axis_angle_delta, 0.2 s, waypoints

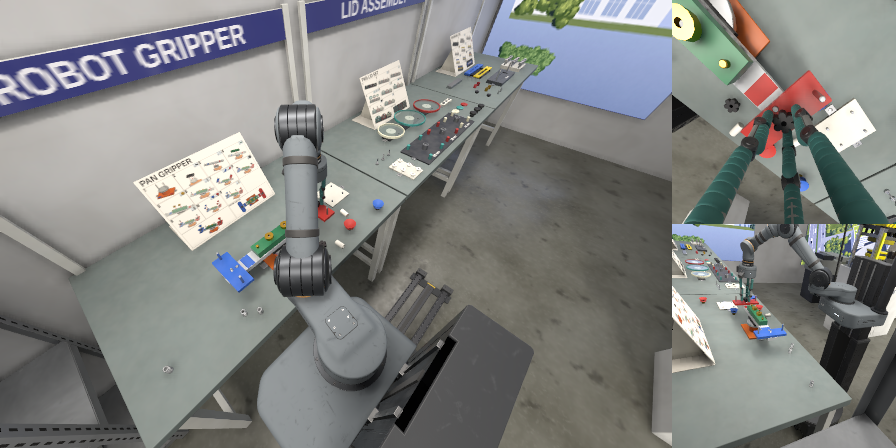R 510 -315 121, 0 0 -100, 100 5 0, 34. Base. Camera -6 113 793, 44 -47 -77, -73 -69 0

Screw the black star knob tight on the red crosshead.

position: -0.1 0.0 0.0; rotation: 0.00 0.00 -1.00 29.3; gripper: 1.7
base: 0.0 0.0 0.0
